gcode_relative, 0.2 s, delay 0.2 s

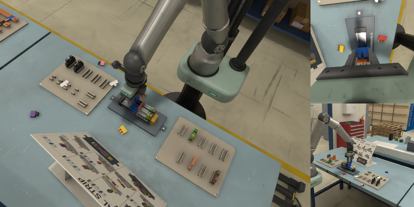R 429 -160 95, 0 0 -100, -100 0 0, 37. Base. Camera 816 75 840, -48 -17 -86, -51 85 12

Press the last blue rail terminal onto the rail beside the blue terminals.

G91 G1 X-0.6 Y0.4 Z-10.0 A0.0 B0.0 C0.0 S27.0
